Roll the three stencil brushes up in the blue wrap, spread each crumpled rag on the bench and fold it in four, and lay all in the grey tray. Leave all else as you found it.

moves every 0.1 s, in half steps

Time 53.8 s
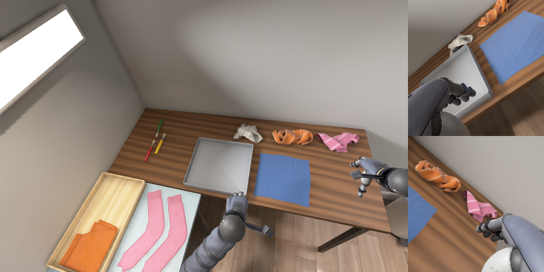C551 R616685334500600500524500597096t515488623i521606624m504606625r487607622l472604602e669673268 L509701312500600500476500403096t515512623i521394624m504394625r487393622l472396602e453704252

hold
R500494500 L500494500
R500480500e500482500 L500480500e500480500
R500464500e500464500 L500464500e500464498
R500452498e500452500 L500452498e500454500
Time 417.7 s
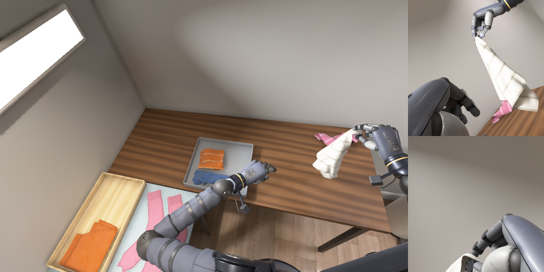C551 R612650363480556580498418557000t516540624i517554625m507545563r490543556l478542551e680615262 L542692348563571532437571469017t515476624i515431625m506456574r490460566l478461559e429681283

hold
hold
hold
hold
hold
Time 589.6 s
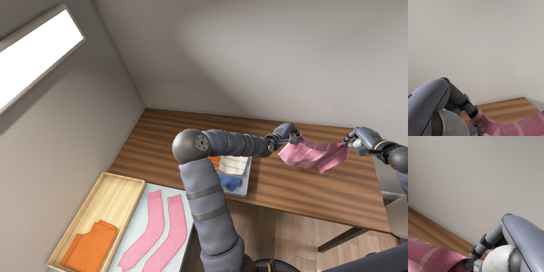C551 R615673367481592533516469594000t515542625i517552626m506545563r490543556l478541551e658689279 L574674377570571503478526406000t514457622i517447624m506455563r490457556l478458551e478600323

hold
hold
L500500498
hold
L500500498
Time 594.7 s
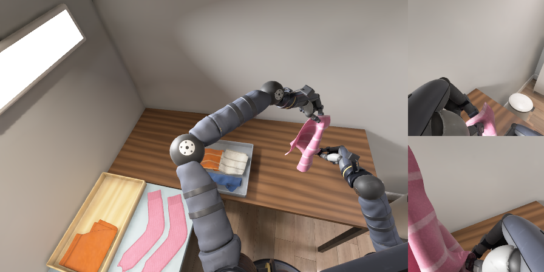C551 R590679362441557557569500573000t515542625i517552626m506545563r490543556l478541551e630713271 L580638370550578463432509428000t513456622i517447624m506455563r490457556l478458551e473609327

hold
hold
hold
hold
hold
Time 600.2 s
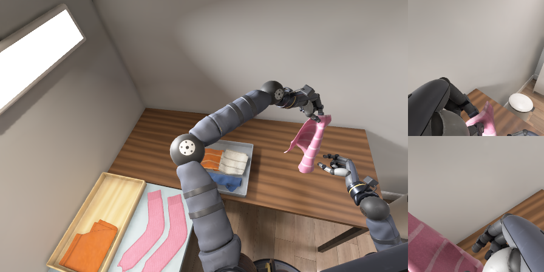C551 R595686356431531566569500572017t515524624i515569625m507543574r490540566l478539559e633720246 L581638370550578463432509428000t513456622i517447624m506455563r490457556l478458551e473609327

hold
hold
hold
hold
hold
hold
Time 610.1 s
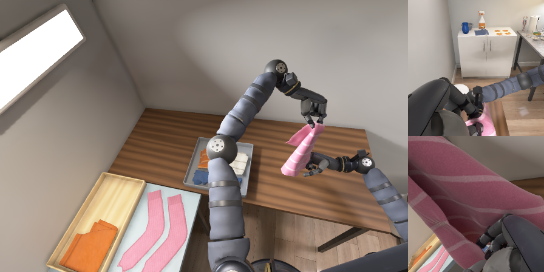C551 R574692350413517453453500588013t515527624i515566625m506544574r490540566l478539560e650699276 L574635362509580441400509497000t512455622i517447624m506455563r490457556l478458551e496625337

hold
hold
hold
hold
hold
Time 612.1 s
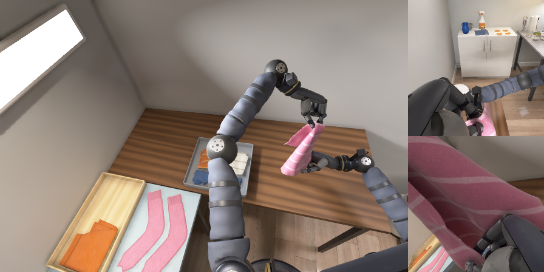C551 R574692351413517453453500588000t516539623i517554624m506544571r490540563l479539557e649699277 L574635362509580441400509497000t512455622i517447624m506455563r490457556l478458551e496625337

Rt502519492i504481491m500500497r500500497
Rt502525489i504476488m500500497r500500497l500501498
Rt503525488i505475487m500500497l500500498
Rt503526488m500500497r500501497l500500498
Ri505474487m500500497r500501497l500501498
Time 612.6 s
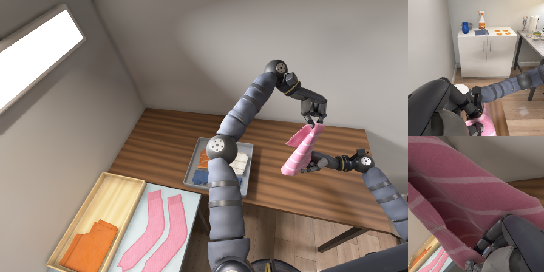C551 R574692351413517453453500588000t516540623i517554624m506544567r490541559l479540554e649699277 L574635362509580441400509497000t512455622i517447624m506455563r490457556l478458551e496625337

Rm500500497l500501498
Rt503526487i505473486m500500497r500501498l500501498
Rt503527487m500501498
Rm500501498r499501499l500501499
Rr499501499
hold
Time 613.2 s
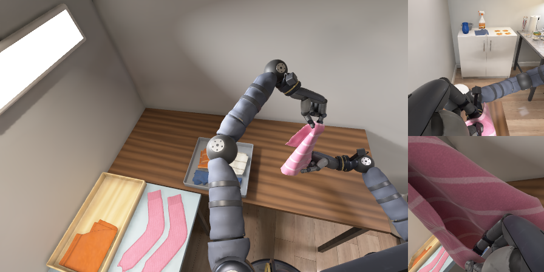C551 R574692351413517453453500588000t516540623i517554624m506545563r490542556l478542551e649699277 L574635362509580441400509497000t512455622i517447624m506455563r490457556l478458551e496625337

Rr500501500
Rr500501500
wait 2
R512496500504502494500 L496500504500494498500
R526492501506508488500 L492500510500488496500
R542488504509514480500 L485500517498480494500
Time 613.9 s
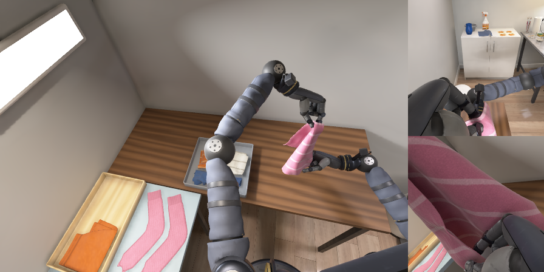C551 R576691351413521456455500589000t516540623i517554624m506545563r490543556l478542551e652698276 L573635363512580442401510493000t512456622i517447624m506455563r490457556l478458551e493626337

R550484504511516474500 L481500521496474494500
R556480506511516472500 L481502523496472492500
R556480506511518472500 L481504523496472492500
R554480508513518474500 L481508521496472492500e444510492
R552478508513518474500 L483512521496472492500
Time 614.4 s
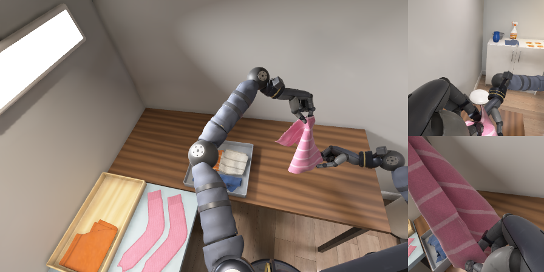C551 R591688354415546473470499595000t516540623i517554624m506545563r490543556l478542551e664689271 L569636369532577445406516469000t513456622i517447624m506455563r490457556l478458551e479629335

R552476508511518472500 L485516519498472492500
R552474508511518472500 L485520519498472492500
R548474510511518472500 L485524517496472492500
R546474512513518472500 L487526518496472492500
R546474512513518474500 L489530516496470492500
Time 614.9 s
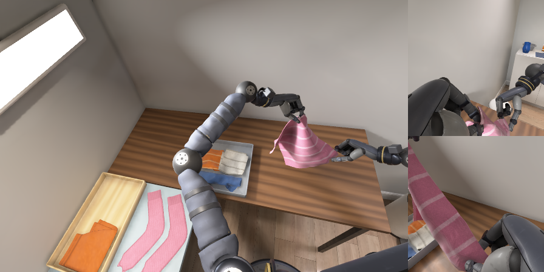C551 R604682358427568493485494599000t516540623i517554624m506545563r490543556l478542551e673679268 L566642375550573453419521445000t513456622i517447624m506455563r490457556l478458551e467634332

R544474512511518474500 L493532516496470492500
R540474511511518472500 L495538514496472492500e465510485
R538474513511516472500 L497538514498472494500
R535474515511516472500 L499542514498472494500
R535474515513518472500 L502544512496472492500
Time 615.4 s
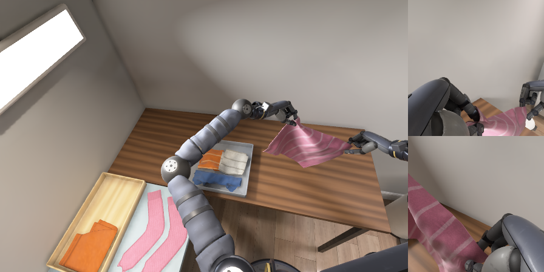C551 R616676362446584512498485599000t516540623i517554624m506545563r490543556l478542551e677672267 L565651379566568467438524426000t513456622i517447624m506455563r490457556l478458551e457638328

R531474515513518472500 L502548510496472492500
R529474517511518472500 L504548510498472492500
R525474519511518472500 L508548510498472492500
R523476519511518474500 L512548508496472492500
R517482515511514478500 L514540505496476494500
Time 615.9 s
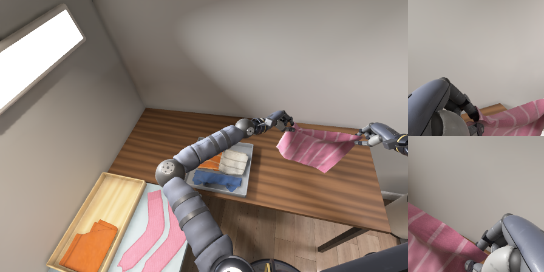C551 R624669367472592528510473596000t516539623i517554624m506545563r490543556l478542551e677667270 L567664382577561483461526412000t513457622i517447623m506455563r490457556l478458551e454636326

R512486510509510484500 L510528502498484496500
R506492506504506492500 L502514502500492498500
R502496502
hold
hold
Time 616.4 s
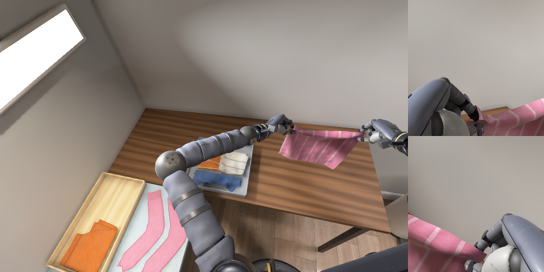C551 R626667369480592533512469594000t516539623i517554624m506545563r490543556l478542551e677666271 L569668383580559489468526409000t513457622i517448623m506455563r490457556l478458551e457626326

hold
hold
L502498500
L500498500
hold
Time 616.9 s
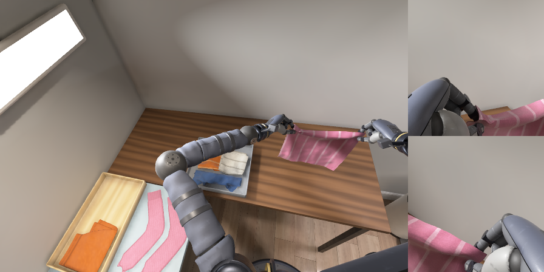C551 R626667369480592533512469594000t516539623i517554624m506545563r490543556l478542551e677666271 L569668383580560489468526409000t513457622i517448623m506455563r490457556l478458551e457626326

hold
hold
hold
hold
hold
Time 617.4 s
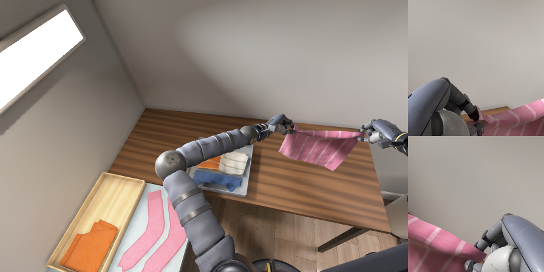C551 R626667369480592533512469594000t516539623i517554624m506545563r490543556l478542551e677666271 L569668383579560489468526409000t513457622i517448623m506455563r490457556l478458551e457626326

hold
hold
hold
hold
hold
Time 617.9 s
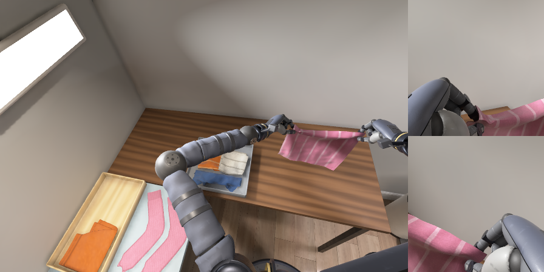C551 R626667369480592533512469594000t516539623i517554624m506545563r490543556l478542551e677666271 L569668383579560489468526409000t513457622i517448623m506455563r490457556l478458551e457626326

hold
hold
hold
hold
hold
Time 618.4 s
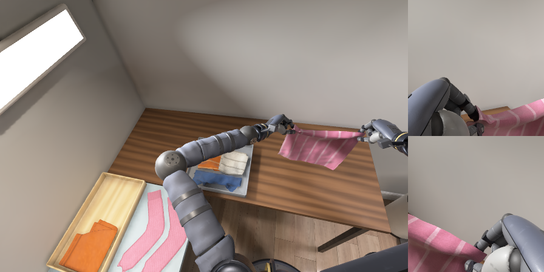C551 R626667369480592533512469594000t516539623i517554624m506545563r490543556l478542551e677666271 L569668383579560489468526409000t513457622i517448623m506455563r490457556l478458551e457626326

hold
hold
hold
hold
hold
hold
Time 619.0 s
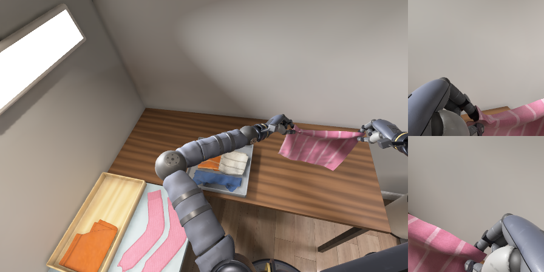C551 R626667369480592533512469594000t516539623i517554624m506545563r490543556l478542551e677666271 L569668383579560489468526409000t513457622i517448623m506455563r490457556l478458551e457626326

hold
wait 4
Le498504500
Re504492498 Le492520500
Le488542502
L500498500e486556501
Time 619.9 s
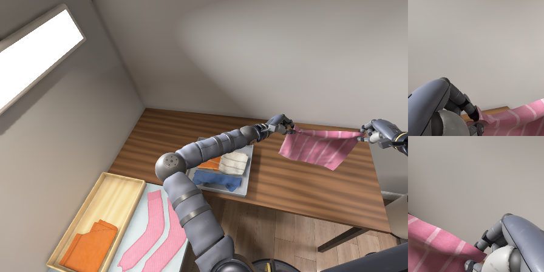C551 R626667369480592533513469594000t516539623i517554624m506545563r490543556l478542551e677665271 L569668383579560489468526409000t513457622i517448623m506455563r490457556l478458551e456630326

Le490558502
Le488560498
Re500504500 Le494562498
Le498564498
Le502560498
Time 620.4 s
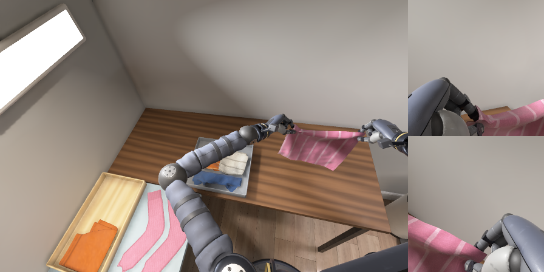C551 R626667369480592533512469594000t516539623i517554624m506545563r490543556l478542551e677665271 L569667383579560489468526409000t513457622i517448623m506455563r490457556l478458551e454646326

Le504560496
Le508560496
Le510562494
Le516564495
Le520564493
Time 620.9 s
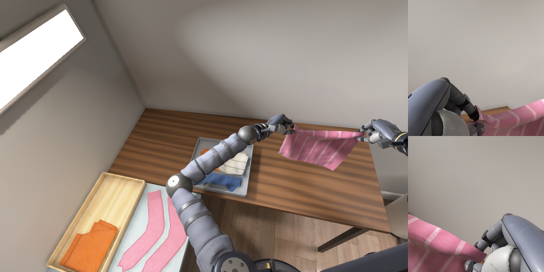C551 R626667369480592533512469594000t516539623i517554624m506545563r490543556l478542551e677665271 L569668383579560489468526409000t513457622i517448623m506455563r490457556l478458551e456663324

Le524564491
Le528564491
Le534564491
Le540564490
Le544560488
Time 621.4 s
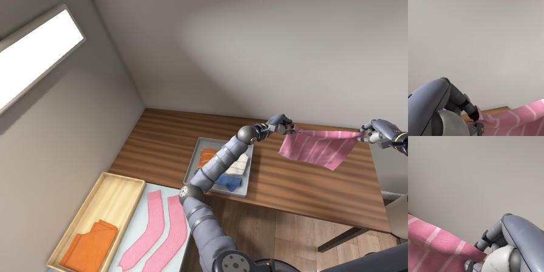C551 R626667369480592533512469594000t516539623i517554624m506545563r490543556l478542551e677665271 L569668383580560489468526409000t513457622i517448623m506455563r490457556l478458551e464680322

hold
Le512514496
hold
hold
hold
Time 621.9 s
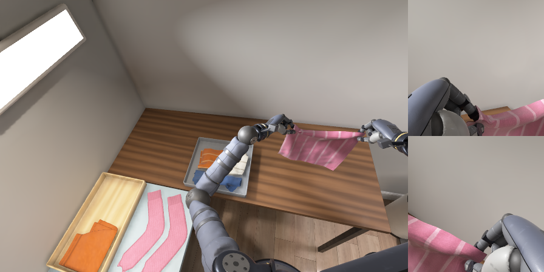C551 R626667369480592533512469594000t516539623i517554624m506545563r490543556l478542551e677665271 L569668383580560489468526409000t513457622i517448623m506455563r490457556l478458551e468685321

hold
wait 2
R500502500 L500502500
R502510508 L502514508502500500500
R505522516502498500500 L503528516504502498500
R507538522504496498500 L505544522504504496500
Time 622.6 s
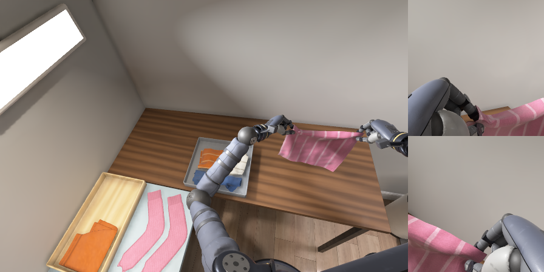C551 R627671371479592534512468594000t516539623i517554624m506545563r490543556l478542551e677666271 L569672385580559489467528410000t513457622i517448623m506455563r490457556l478458551e469686320

R507548520506494498500 L503558522506504498500
R502552508506496498500 L502562510508504498500
R498554494506498498500 L498558496508502498500
R493554478506498498500 L495556480508502498500
R491556466506498498500 L491556468508502498500
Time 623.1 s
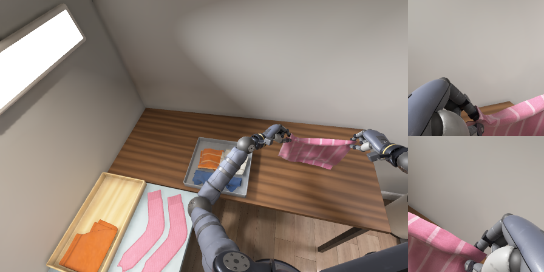C551 R627685371480590538508463593000t516539623i517554624m506545563r490543556l478542551e677673266 L569687385580559490465534413000t513457622i517448623m506455563r490457556l478458551e469693315

R490556456508498496500 L490554460508502498500
R488556452508498496500 L490552456508502498500
R488556450506498498500 L490552454508502500500
R488556452504498498500 L488552454508502500500
R488554454504500498500 L490552456508500500500
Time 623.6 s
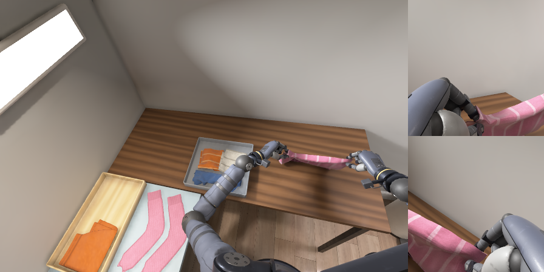C551 R624700358482589543505457590000t516539623i517554624m506545563r490543556l478542551e679679252 L566702373581559494464541416000t513457622i517448623m506455563r490457556l478458551e462700304

R488552456504500498500 L490552458508498498500
R488552456506500498500e500516456 L490550458508498498500
R490552456506502496500 L490550458506500500500
R488552454504502496500 L490548458506500500500t506476488
R488550454504500498500 L490546456508498500500
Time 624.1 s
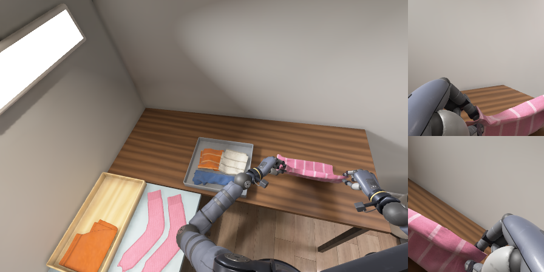C551 R621714346484587547505453588000t516539623i517554624m506545563r490543556l478542551e679685240 L563715362581559499465547419000t513457622i517448623m506455563r490457556l478458551e457705292

R488548452506500498500 L490546454508498500500
R488546450506502498500 L490544452506500500500
R486544449506500498500 L488540452508498500500
R486542447506500498500 L488538450508498500500
R486540445508500500500 L488536448508498500500
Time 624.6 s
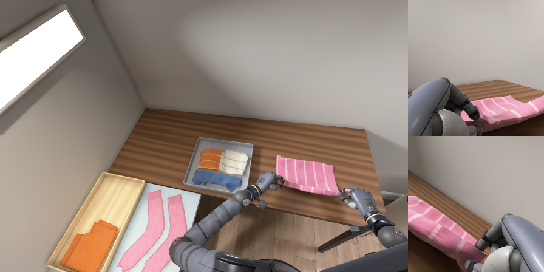C551 R618725333486584552505448585000t516539623i517554624m506545563r490543556l478542551e675690226 L560726349580559505466552422000t513457622i517448623m506455563r490457556l478458551e451706282

R486536445508500500500e480514441 L486532447508498500500
R488528454506500498500e484508451 L490524454508498500500
R491520466504500498500 L493518468506498502500
R495512482 L497510484
L500502494i504523488
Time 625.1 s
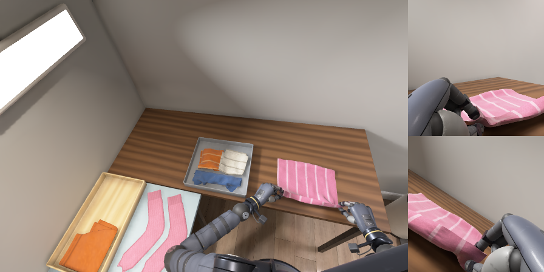C551 R616731324486582556505444583000t516539623i517554624m506545563r490543556l478542551e671693214 L558731341580560509467556424000t513457622i517448623m506455563r490457556l478458551e447705274

hold
hold
hold
hold
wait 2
R491510468504500500500 L493508468502496504500
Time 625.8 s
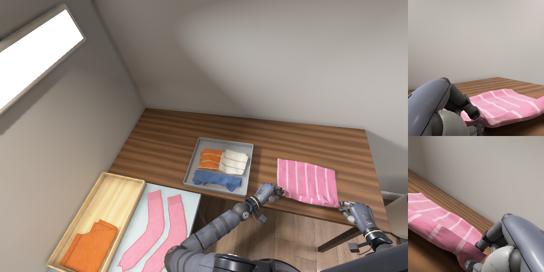C551 R616731324486582556505444583000t516539623i517554624m506545563r490543556l478542551e671693214 L558731341579560509467556424000t513457622i517448623m506455563r490457556l478458551e447705274

R484520435508500500500 L486516437506492508500
R486516439 L486514441504492508500
R493506472 L493502476
L500502502500500502500
L500504508
